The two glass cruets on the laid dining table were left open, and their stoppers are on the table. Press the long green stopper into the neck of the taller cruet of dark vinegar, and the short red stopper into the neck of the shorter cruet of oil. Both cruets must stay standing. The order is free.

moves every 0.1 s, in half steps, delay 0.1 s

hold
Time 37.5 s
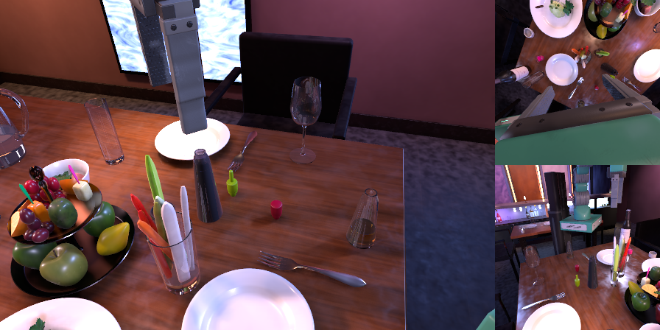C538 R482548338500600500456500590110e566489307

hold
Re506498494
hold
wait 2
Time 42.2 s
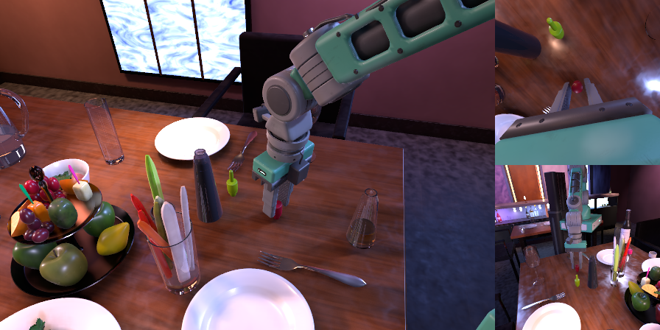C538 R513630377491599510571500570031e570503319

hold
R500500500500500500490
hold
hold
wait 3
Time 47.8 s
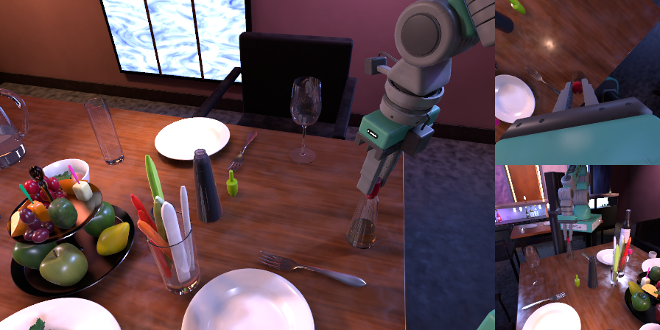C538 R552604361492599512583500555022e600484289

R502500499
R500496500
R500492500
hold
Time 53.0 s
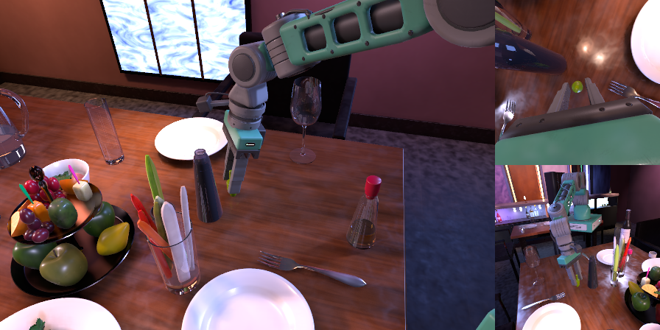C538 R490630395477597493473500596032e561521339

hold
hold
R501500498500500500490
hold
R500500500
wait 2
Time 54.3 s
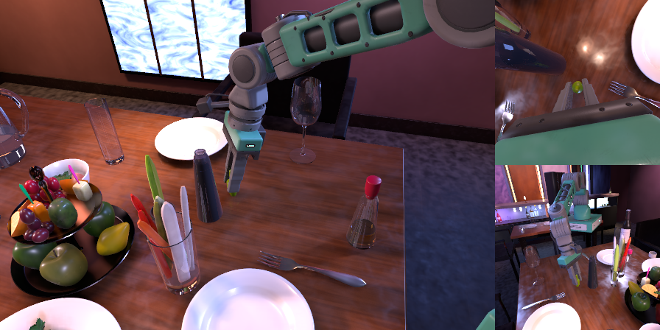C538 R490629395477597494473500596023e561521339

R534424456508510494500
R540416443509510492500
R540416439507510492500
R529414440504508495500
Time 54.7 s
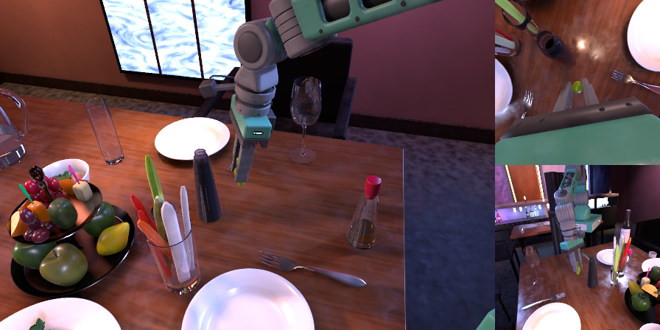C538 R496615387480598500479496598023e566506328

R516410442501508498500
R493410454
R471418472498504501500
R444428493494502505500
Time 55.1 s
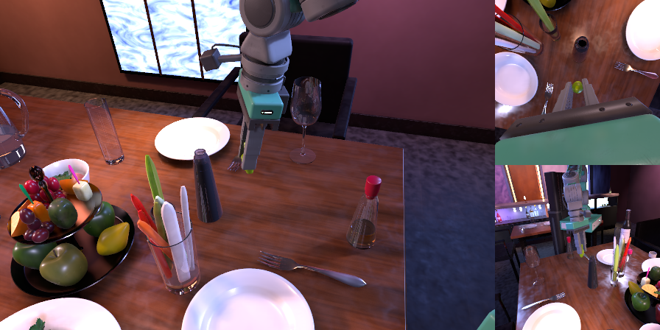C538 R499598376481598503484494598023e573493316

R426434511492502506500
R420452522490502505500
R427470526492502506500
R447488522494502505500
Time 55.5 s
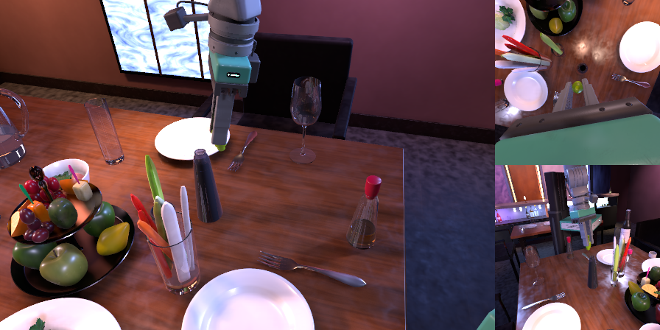C538 R486585377479598499486497599023e568495319

R466496517497502503500
R481502509
R493502502499500502500
hold
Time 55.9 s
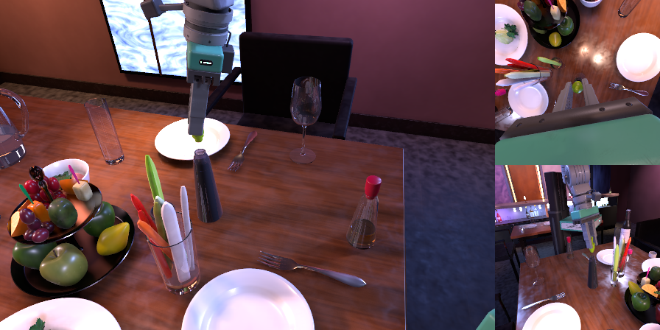C538 R478583381477597497487500599023e563500325

hold
hold
R500508500500500500490
R502518501500500500490
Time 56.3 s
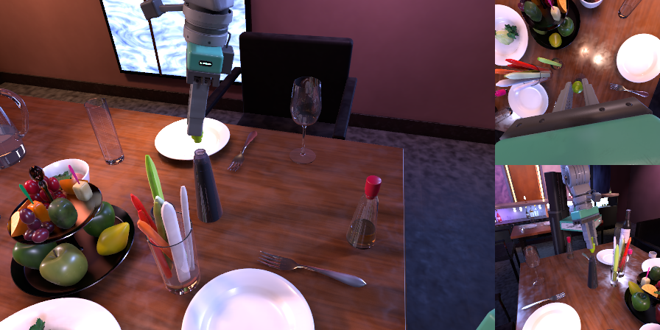C538 R478583380476597497487500599023e563500325

R500524500500500500490
R500520500
R501514498
R501510498
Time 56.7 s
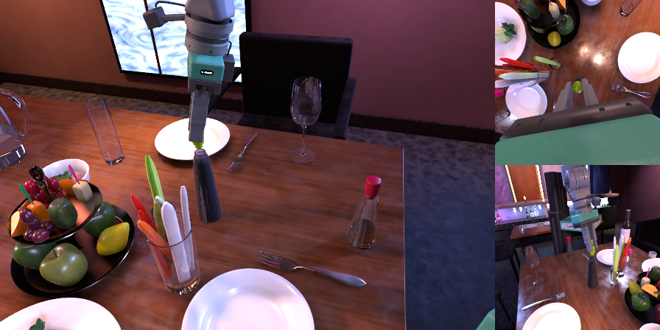C538 R478587381476597497487500599022e563501325

R500508500
R500508500
R500506500
R500506500
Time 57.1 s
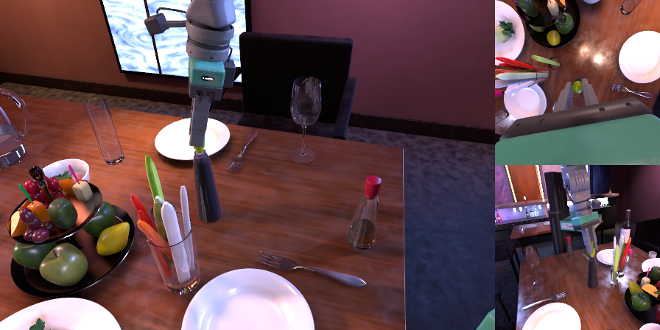C538 R478589380476597497487500599022e563501325

R500506500
R500508500
hold
hold
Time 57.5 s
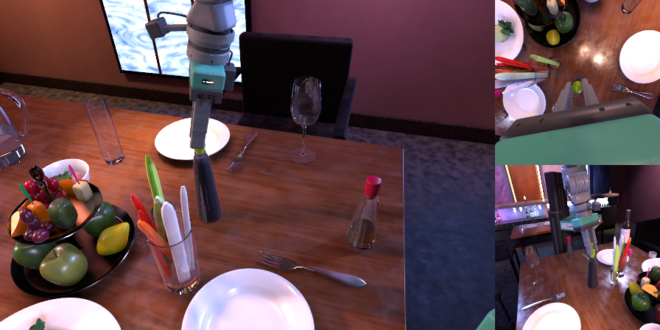C538 R478590380476597497487500599022e562501325

hold
R500508500
R500516500
R501522498
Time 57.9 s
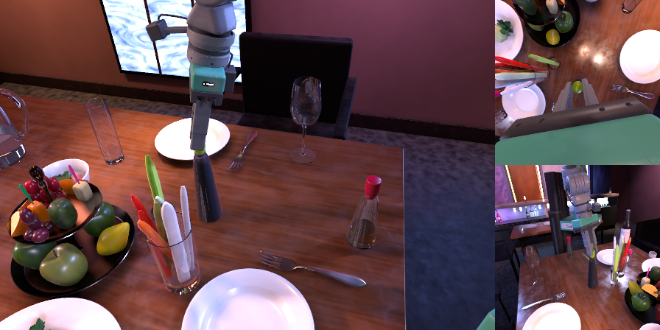C538 R478591381476597497487500599022e562502326

R503526497
R503534497
R502536499
R503536497
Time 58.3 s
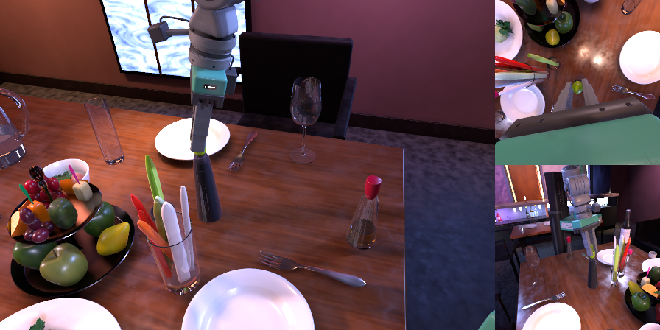C538 R478592380475597498487499599022e562502325

hold
hold
hold
R502520499
R502514499
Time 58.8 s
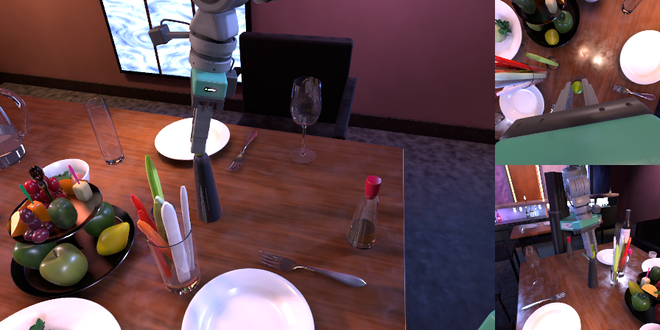C538 R478593380475597498487499599022e562502325

R501508498
R501502498
R500496500
R500494500
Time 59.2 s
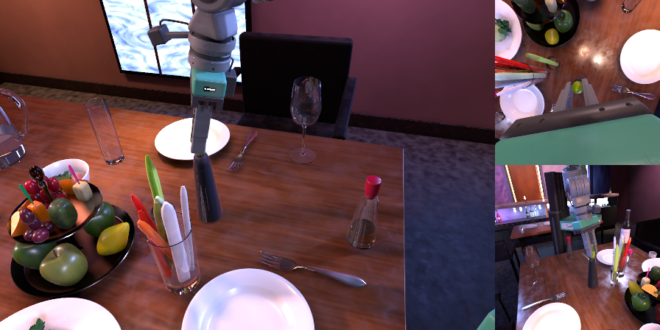C538 R478593380476597497487499599022e562502325

R500492500
hold
hold
hold
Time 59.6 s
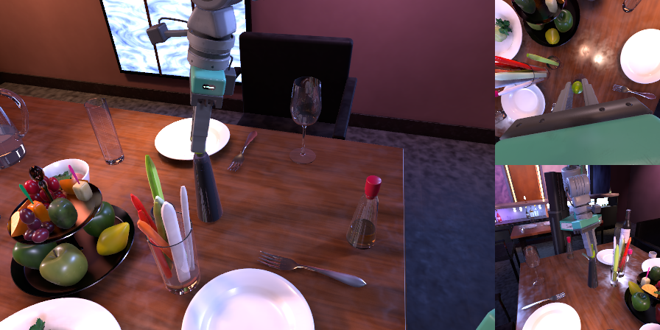C538 R478592380476597497487500599022e562502326

R500500500
R500504500500500500524
hold
R500502500
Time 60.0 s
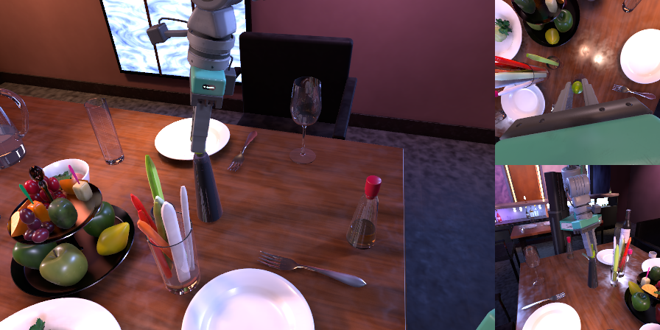C538 R478592381476597497487500599022e562502326

hold
hold
hold
hold
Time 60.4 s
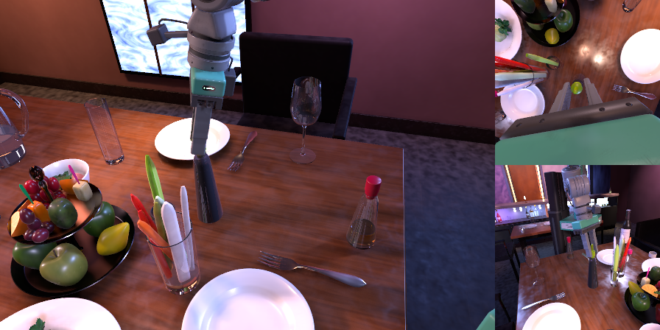C538 R478593381476597497487500599035e562502326

hold
R501498498
R501484498502500499500
R502466501505500497540
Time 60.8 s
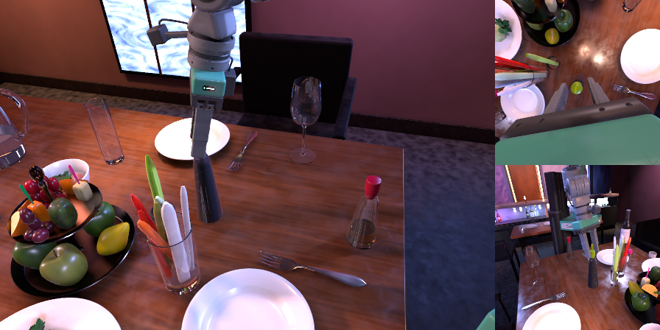C538 R478593380476597497487500599046e562502326

R507438498508502494540
R514420496511502493540
R524410484506502495540
R533416475501500498540
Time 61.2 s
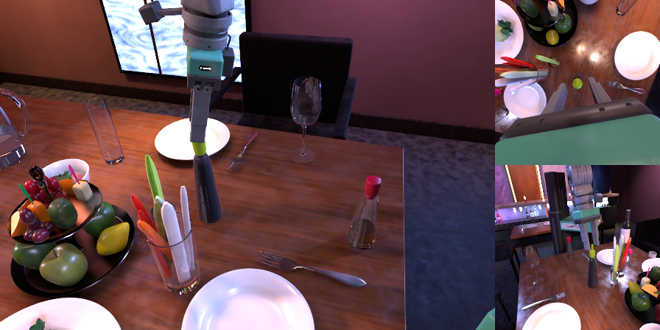C538 R479582380479598502487495599055e564497322

R538428470495498503540
R534442471490498505537
R526458477490498505500
R517470486
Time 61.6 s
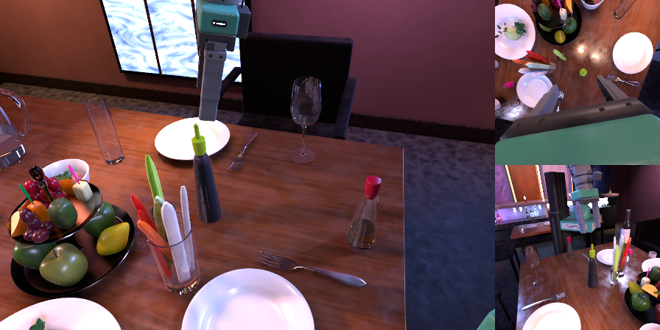C538 R485568375478598501487496599086e571490316

R509484492496500501500
hold
hold
hold
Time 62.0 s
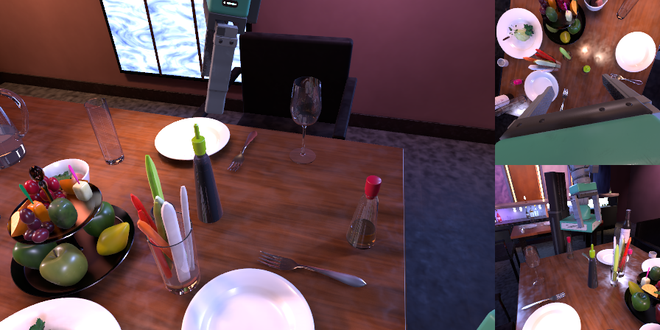C538 R488563373476597497487500599110e573488316

hold
hold
hold
hold
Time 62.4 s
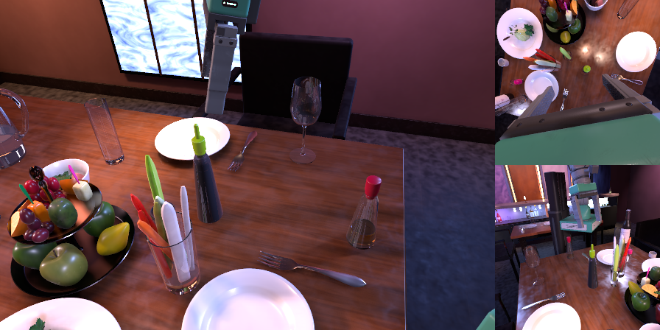C538 R488563373476597497487500599110e573488317

hold
hold
hold
hold
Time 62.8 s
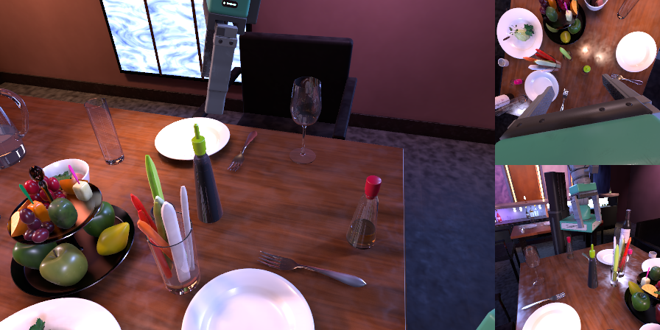C538 R488563373476597497487500599110e573488317

done
